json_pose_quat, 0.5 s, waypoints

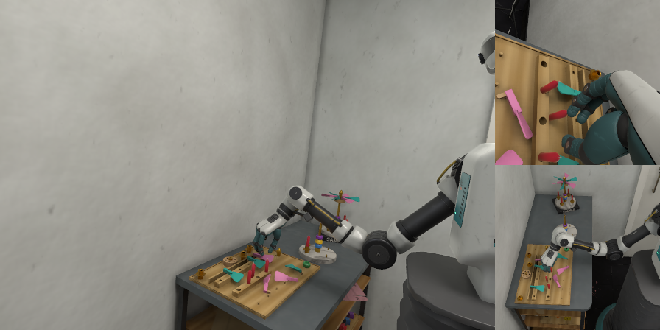R 578 -190 122, 11 -9 -99, 59 81 0, 22, tips 15 28 124, 23 65 125, 6 65 126, -10 40 66, -21 39 59. Base. Camera 206 744 545, 45 -88 -12, -88 -46 9
{"arm": {"position": [0.578, -0.190, 0.122], "rotation": [0.068, 0.309, 0.948, -0.023], "gripper": 0.022, "thumb": [0.015, 0.028, 0.124], "index": [0.023, 0.065, 0.125], "middle": [0.006, 0.065, 0.126], "ring": [-0.010, 0.040, 0.066], "little": [-0.021, 0.039, 0.059]}, "base": [0.000, 0.000, 0.000]}

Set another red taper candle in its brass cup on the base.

{"arm": {"position": [0.595, -0.113, 0.090], "rotation": [0.088, 0.074, 0.993, -0.005], "thumb": [0.015, 0.029, 0.124]}}
